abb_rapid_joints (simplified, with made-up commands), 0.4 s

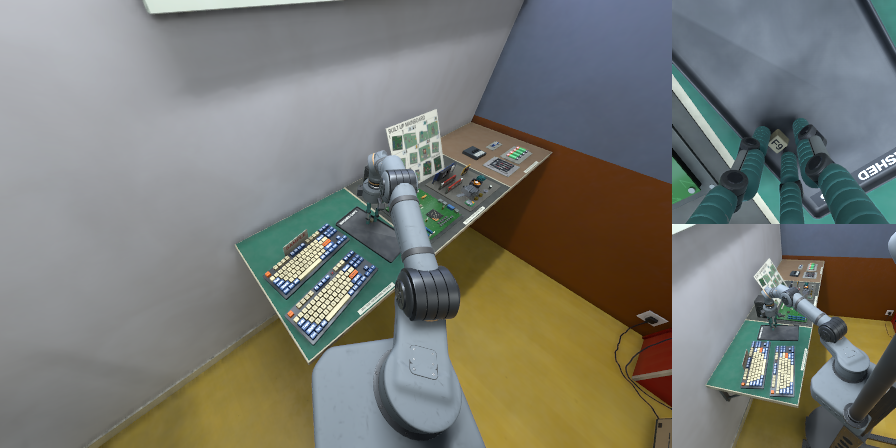R joints 21 -17 72 44 -21 75 -70, 714 -93 25, 0 -1 -100, -71 70 -1, 28. Torso joints 854. Base. Camera 18 158 791, 66 -9 -74, -13 -99 0
MoveAbsJ [21.2,-17.4,71.9,44.4,-21.5,74.9,-69.9], v10, fine, tool0;
g_MoveTo 28.0;
Set_torso [854.0];
Set_base [0.0,0.0,0.0];

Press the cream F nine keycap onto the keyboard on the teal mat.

MoveAbsJ [21.3,-17.4,71.9,44.5,-21.5,74.8,-70.4], v10, fine, tool0;
g_MoveTo 16.0;
Set_base [-0.1,-0.1,0.0];
